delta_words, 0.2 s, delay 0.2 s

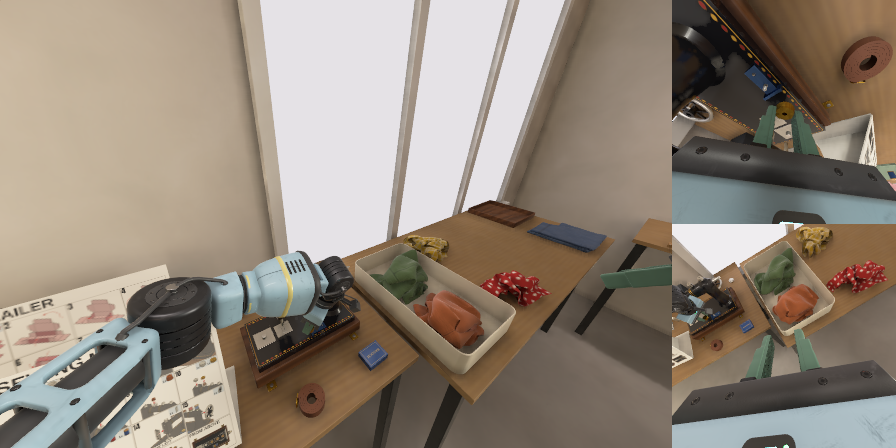R 415 214 251, -16 73 66, 97 1 23, 30. L -75 540 436, -35 93 10, -31 -1 -95, 23. Base. Camera 1463, 0 45 89, 100 0 0

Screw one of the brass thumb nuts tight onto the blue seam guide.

R right 0 tipaway 0 L right 12 down 17 away 30 tipaway 1 ccw 5 tipleft 1 close 10 B500500500
